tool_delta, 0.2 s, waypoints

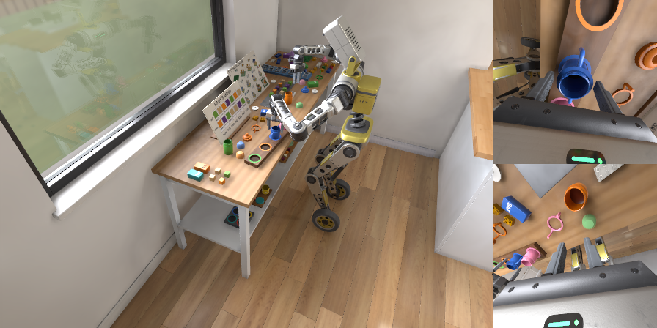R 331 1004 2007, -3 97 -23, 71 18 68, 34. L 161 1114 1591, 1 100 1, -89 1 46, 76. Base. Camera 1196, -1 66 75, 100 2 0

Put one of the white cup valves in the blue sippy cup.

L499500481 B500500500
